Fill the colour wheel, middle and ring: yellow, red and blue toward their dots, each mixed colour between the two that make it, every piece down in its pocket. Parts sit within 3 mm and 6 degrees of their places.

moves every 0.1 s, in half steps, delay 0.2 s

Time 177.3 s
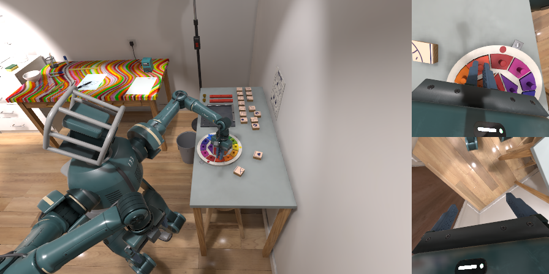C544 R450673313500600500553500585110e384632279 L507734447488597479421504562012e455672504

L504508499492500513500
L502510502493500511500
hold
hold
L500500500500500500500
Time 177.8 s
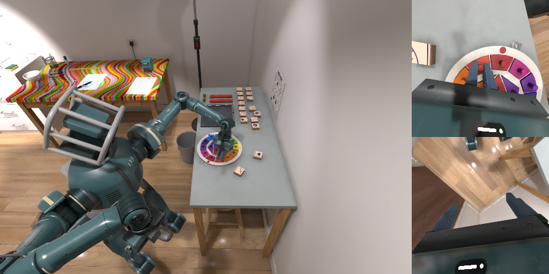C544 R450673313500600500553500585110e384632279 L508736447479594473421500561012e458673503

hold
L500500500500500500516
hold
hold
hold
L500496500
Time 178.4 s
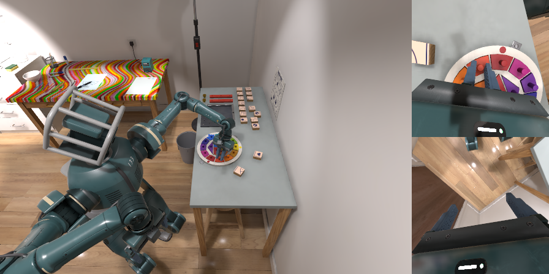C544 R450673313500600500553500585110e384632279 L508736447479594473421500561028e458673503

L500476500
L500456500
L500452500
L500452498500502500500
L501442496502506500500
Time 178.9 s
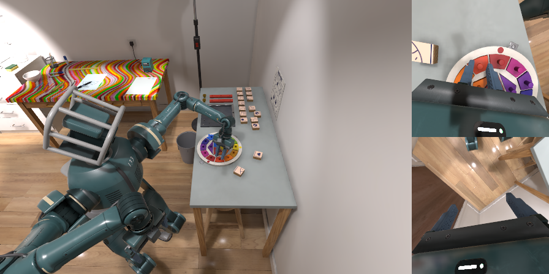C544 R450673313500600500553500585110e384632279 L508730447479594473421500561028e457673503

L503432490504512497533
L505436481505518495500
L508450475509524493500
L510464472509528491500
L510476470508530489500
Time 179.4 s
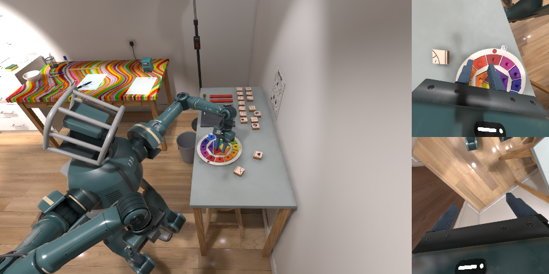C544 R450673313500600500553500585110e384632279 L509713444479595478428500570043e463675500

L508488471508530489500
L510494470508532489500
L510498470507530489500
L510500468506530487500e529504476
L510500468506532487500e527500480
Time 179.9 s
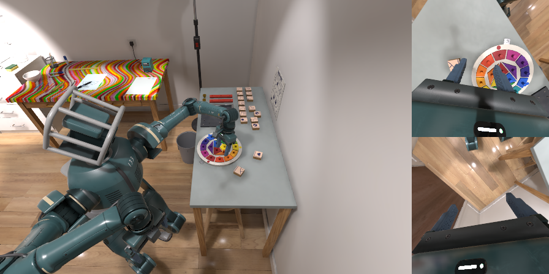C544 R450673313500600500553500585110e384632279 L512708436485599492452500588061e474679492

L510500468504532487500
L510500470502528488500
L508500475502526488500
L507500479503520490500
L504500485501514494500
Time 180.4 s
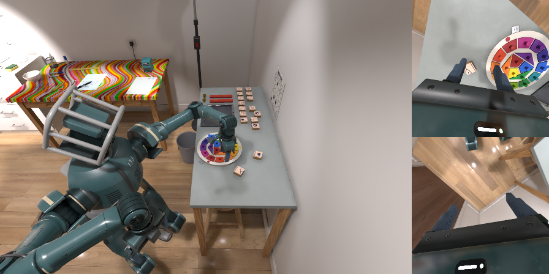C544 R450674313500600500553500585110e384632279 L514708428495600499476500597061e479680487

hold
L502500500500502498500
hold
L500500500
hold
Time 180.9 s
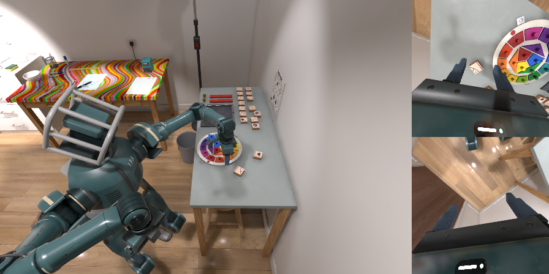C544 R450673313500600500553500585110e384632279 L515708425500600500488500599061e481680485

hold
hold
hold
hold
hold
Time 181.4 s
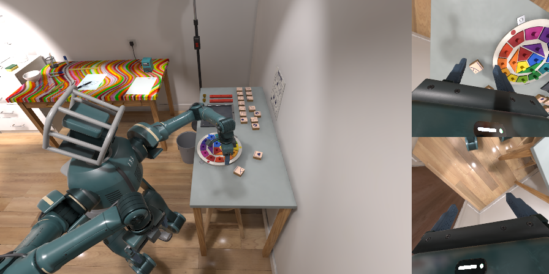C544 R450673313500600500553500585110e384632279 L515708425500600500488500599061e481680485

hold
hold
hold
hold
hold
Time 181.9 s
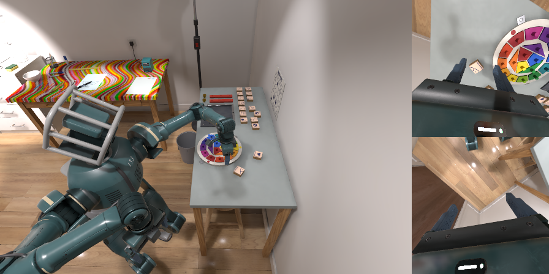C544 R450673313500600500553500585110e384632279 L515708425500600500488500599061e481680485

done
